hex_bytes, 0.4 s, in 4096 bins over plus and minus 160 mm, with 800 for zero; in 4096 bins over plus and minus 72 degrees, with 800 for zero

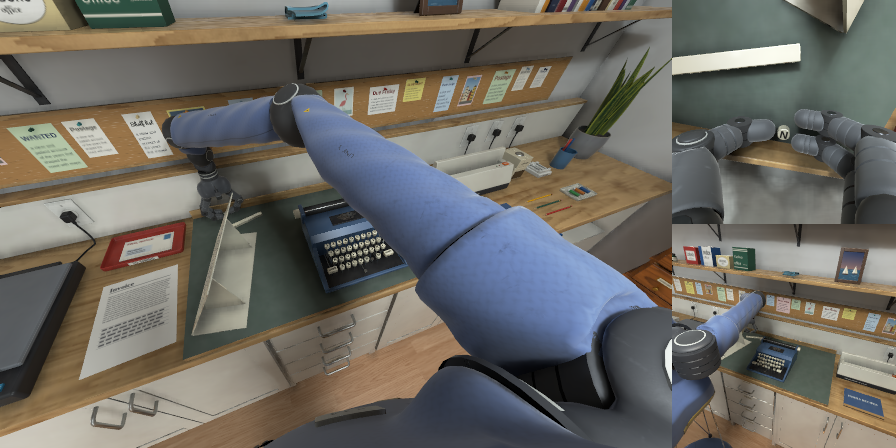R -443 652 701, -1 100 -1, -87 -1 -49, 19, tips 0 -21 159, 15 20 160, -15 20 160. Base. Head -20 45. Camera 683, 0 71 70, 100 0 0

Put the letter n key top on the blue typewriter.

7D47FD8267FD806800E00800800800800800800800800800800800800800800
